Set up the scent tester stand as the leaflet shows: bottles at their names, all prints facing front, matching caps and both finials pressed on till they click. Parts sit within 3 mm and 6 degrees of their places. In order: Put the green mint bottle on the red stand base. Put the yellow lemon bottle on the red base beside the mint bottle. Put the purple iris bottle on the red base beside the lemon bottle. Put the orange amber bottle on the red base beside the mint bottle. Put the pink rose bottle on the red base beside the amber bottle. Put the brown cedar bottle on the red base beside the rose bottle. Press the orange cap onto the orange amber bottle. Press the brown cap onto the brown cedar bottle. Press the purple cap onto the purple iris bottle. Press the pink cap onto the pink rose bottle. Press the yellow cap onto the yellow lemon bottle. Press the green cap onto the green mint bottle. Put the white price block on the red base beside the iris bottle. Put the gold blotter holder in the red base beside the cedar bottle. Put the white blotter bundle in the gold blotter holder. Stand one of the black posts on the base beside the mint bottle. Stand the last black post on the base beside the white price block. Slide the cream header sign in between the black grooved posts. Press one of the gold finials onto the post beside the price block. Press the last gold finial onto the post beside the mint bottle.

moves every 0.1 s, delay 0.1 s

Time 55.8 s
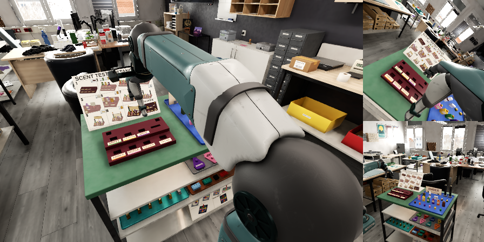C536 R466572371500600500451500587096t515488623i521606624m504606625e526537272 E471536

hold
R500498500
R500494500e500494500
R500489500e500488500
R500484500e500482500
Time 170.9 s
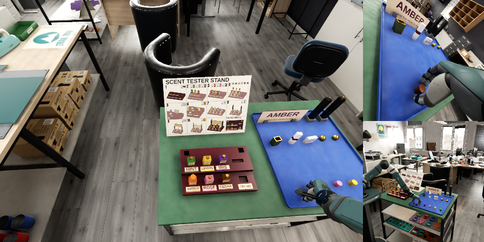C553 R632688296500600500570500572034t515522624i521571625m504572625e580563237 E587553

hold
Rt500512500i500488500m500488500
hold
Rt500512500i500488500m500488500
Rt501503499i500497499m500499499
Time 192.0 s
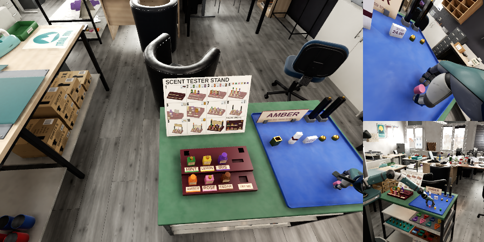C553 R672688307500600500577500564034t515522624i521571625m504571625e595587239 E587553

hold
R500500500t500505500i500494500m500495500
Rt500511500i500488500m500489500
Ri500488500m500489500
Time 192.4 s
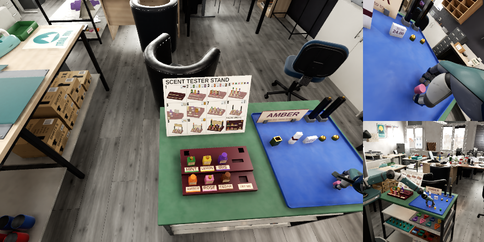C553 R672688307500600500577500564028t515525624i521568626m504569625e595587239 E587553

Rt500510500i500494499
Rt500497500i500499499m500495500
Rt500504498i499494498m500499499
Rt502516494i499487496m501495497
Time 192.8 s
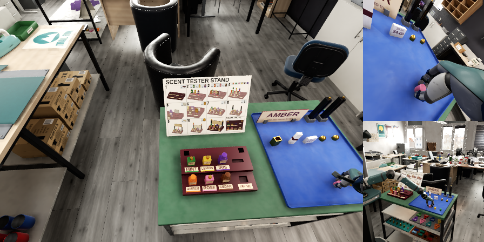C553 R672688307500600500577500564016t515530625i521561625m504561626e595587239 E587553

Rt502523492i499486495m501495497
R499498500t502521493
R494489500m500494498
R485479500500499500500i499487495
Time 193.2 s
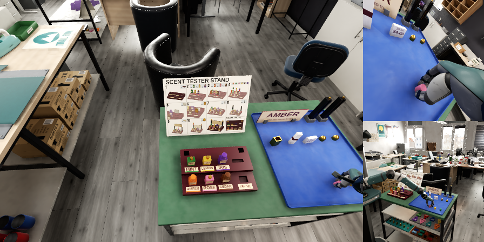C553 R671688307500600500577500564012t515532623i521558625m504560625e594585239 E587553

R467478500500497500500i499486495
R451484501500495500500
R443488501500494500500t503524491i499484493m501492496
R442489501500493500500t503526490i499482493m501491496
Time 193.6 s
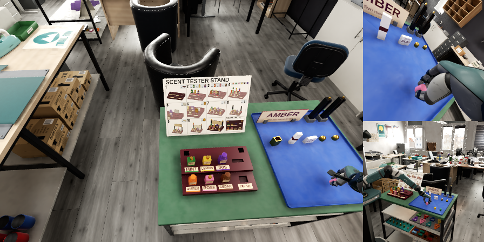C553 R657680307501600500574499568012t515532623i521558625m504560625e586570238 E587553

R441489501499492501500t504528489i499481492
R441489502499492501500
R441489502500492501500i496483492
R441489502500492501500m500490496
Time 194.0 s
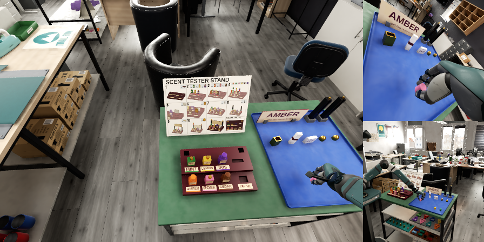C553 R636676307501600500567499574010t514533623i525556625m505560625e577561237 E587553

R440489502499491501500
R441489503499490501500
R441489503500490500500
R440489502500490501500
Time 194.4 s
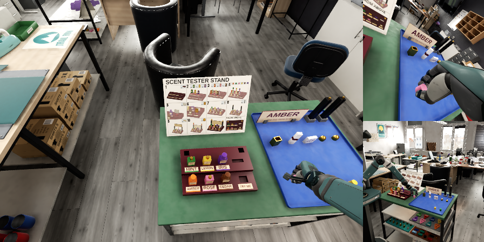C553 R612671308501600500557500582011t514533624i520558625m503560625e566552235 E587553

R440489502500490501500
R440489503500489501500
R440489503500488500500
R439489502499488501500t507527489i500481492m501490495
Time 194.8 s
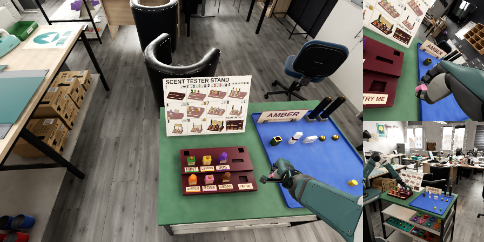C553 R589667308501600501544499590011t514533624i520558625m503560625e554545231 E587553

R439489502499488501500
R439490503500487501500
R438492503500487500500
R438495502500486501500
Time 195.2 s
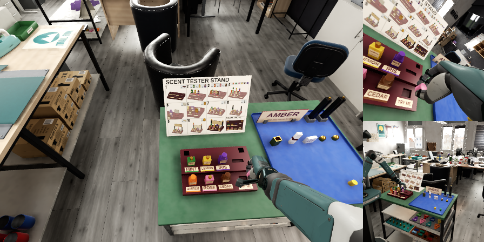C553 R565662309501600500528499596010t515534624i524558625m503559625e545541227 E587553

R437498502500486501500
R439500502500486501500
R448502502500489501500
R461502501500491501500
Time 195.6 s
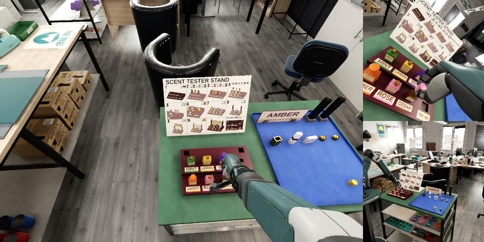C553 R541661309501600500509499600010t516534624i524558625m503559625e537539226 E587553

R477502501
hold
hold
hold
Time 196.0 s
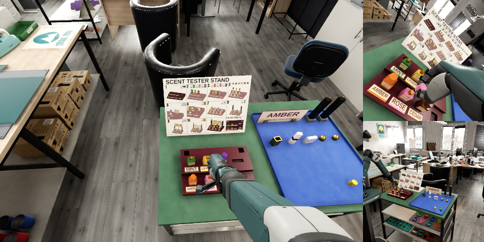C553 R531662309500600500501500600010t516534624i524558625m503559625e534539227 E587553

hold
hold
R499500500i495481491
hold
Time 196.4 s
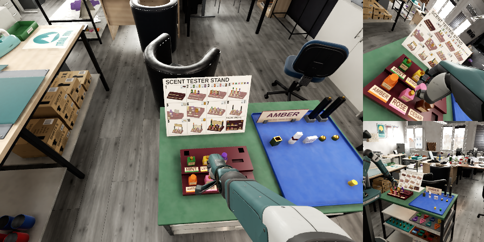C553 R531662309500600500501500600010t516534624i524558625m503559625e533540227 E587553

hold
Rt503527488i503481492
Rt500520492i504485495m501495498
Rt498518493i504486495m501496498
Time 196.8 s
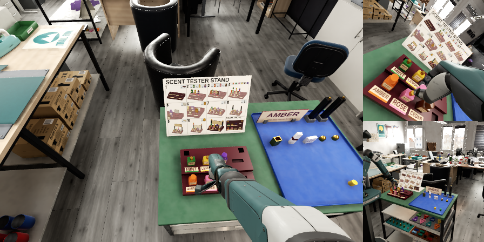C553 R530662310500600500501500600010t520533624i518559625m503558624e533540227 E587553

R499500500502499500500
R497502499505498499500t498518493
R497505499506498499500
R498509500504500500500
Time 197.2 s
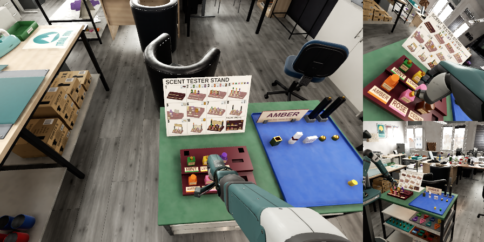C553 R530663310501600506499494600011t517533623i521558625m504560625e533540227 E587553

R500511500
R500510500
R500506500
hold
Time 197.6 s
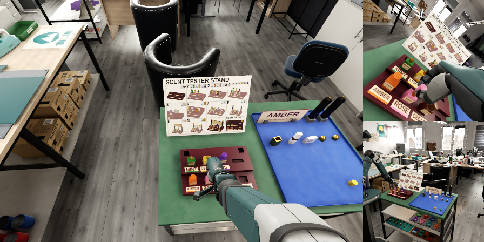C553 R529667310500600507500493600011t516533623i522558625m504560625e533542231 E587553

hold
R500500500
hold
R500501499
R500503498
R500505498t500518494m501492497
R500506499
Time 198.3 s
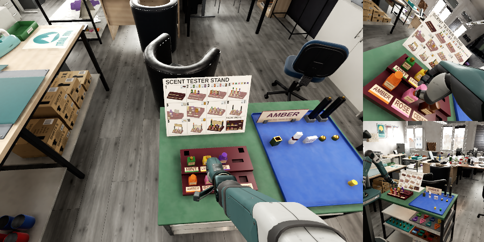C553 R529668309500600507500493600011t516533623i522558625m504560625e533542231 E587553

R500506500
R500506500
R500506500i499489495
R500506500
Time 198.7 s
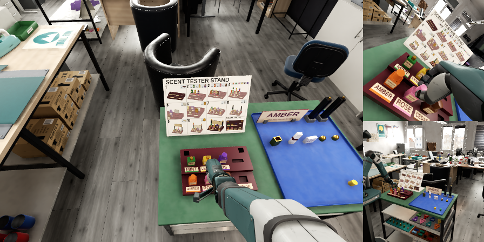C553 R529670309500600507500493600011t515532624i522557625m505560625e533543233 E587553

R500506500
R500506499t502520493i499489496
R501508499t502523491i499487495m500491496
R501510499t503525489i498485494m500490495
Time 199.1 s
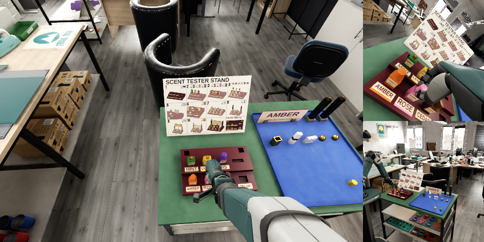C553 R530672310500600508500492600011t515533623i522557625m505560625e533544235 E587553

R500512500t503527489i498483493
Rt503526489i498482492m500491496
R501510499
R501500500
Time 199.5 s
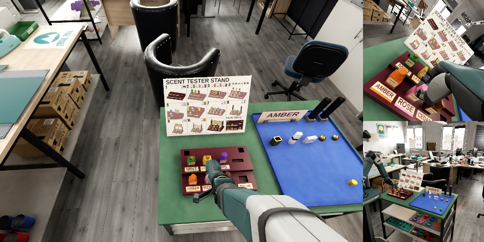C553 R530673310500600508500492600010t516533623i520557624m504559624e533545236 E587553

hold
R501502500500500500500
hold
hold
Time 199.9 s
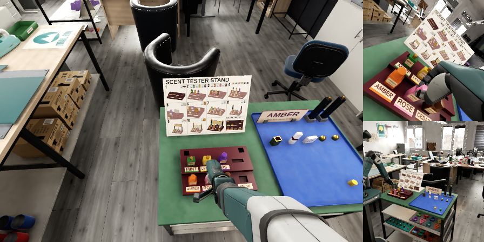C553 R530672310501600507500493600010t516532623i518557624m503559624e533544235 E587553

hold
R501501498t501514496i501491497m501496499
Rt500501500i500499500m500499500
R501501499t500498500i500502500m500502500
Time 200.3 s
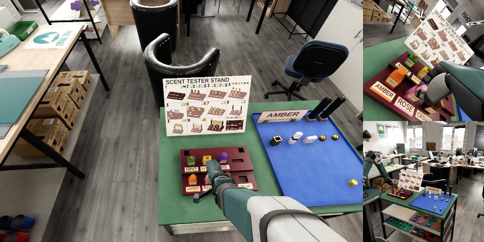C553 R530672309501600508499492600011t515532624i518557625m504560624e533544235 E587553

R500498499t500496500i499504500m500504500
R501487500t500491500i499511500m500510500
R505475500500501500500t500491500i501513500m500510500
R523477499499505500500t500495501i503509501m500507501
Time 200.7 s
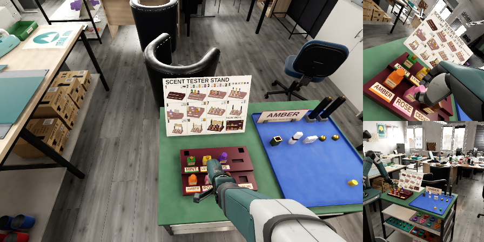C553 R530667309501600508500492600030t515523624i518567625m503569624e533542230 E587553

R543487499499510500500
R555496500499513500500
R559499500499514500500i501500500
R559501499499513500500
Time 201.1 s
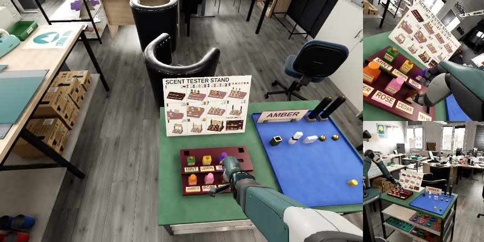C553 R547664309501600506514494599035t515522625i520571626m503572625e538540227 E587553

R560502499500513500500
R561504499500513500500m501500500
R561506499499513500500
R560507499499512499500
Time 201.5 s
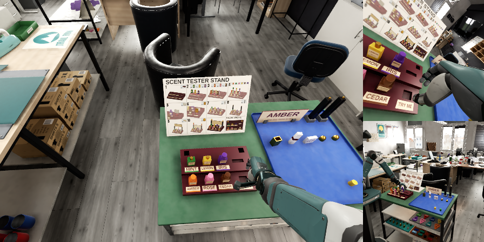C553 R573665309501600505535495594034t515522625i521571625m504572625e548543230 E587553

R560507498499511499500
R561507498499511499500
R561507498500511500500
R560508498500511500500
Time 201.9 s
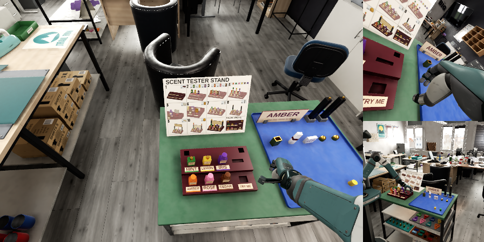C553 R597668309502600503549496587034t515522625i521571625m504572625e558547233 E587553

R560508498500510500500
R560507498499509500500
R560507498499509500500
R559507498500509500500
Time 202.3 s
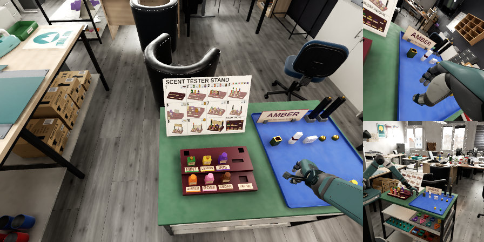C553 R621671309501600501561498579034t515522625i521571625m504572625e569554235 E587553

R558508498500508500500
R559507498500508500500
R559507498500507500500
R558507498500507499500
